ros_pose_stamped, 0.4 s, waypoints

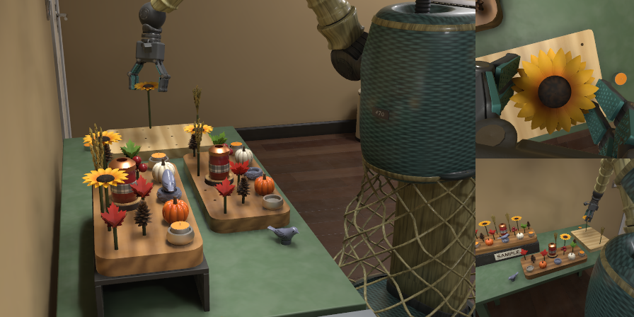R 601 -628 219, 22 15 -96, 57 -82 0, 89. Camera 1636 1154 746, -58 -73 -35, -79 62 0
pose: {position: {x: 0.6014, y: -0.6278, z: 0.2195}, orientation: {x: -0.945, y: -0.299, z: -0.128, w: 0.041}}
gripper: {position: 0.0889}

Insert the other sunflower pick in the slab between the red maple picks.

pose: {position: {x: 0.6940, y: -0.5155, z: 0.2357}, orientation: {x: -0.944, y: -0.299, z: -0.130, w: 0.041}}
gripper: {position: 0.0793}
